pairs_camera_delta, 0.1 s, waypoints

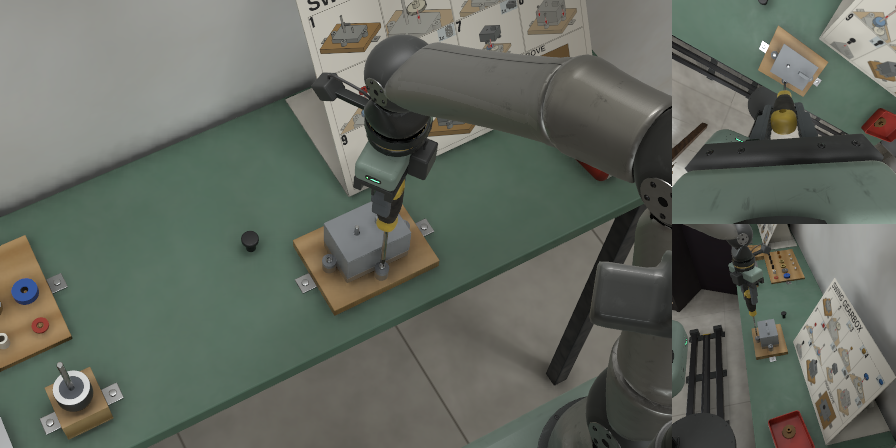R 62 -36 1306, -2 51 86, 44 -77 47, 31. Camera 1331, 1 -50 -86

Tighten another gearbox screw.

position x=+0 y=-1 z=-1 rotation rx=+0.5 ry=-19.7 rz=-33.9 grip=-6
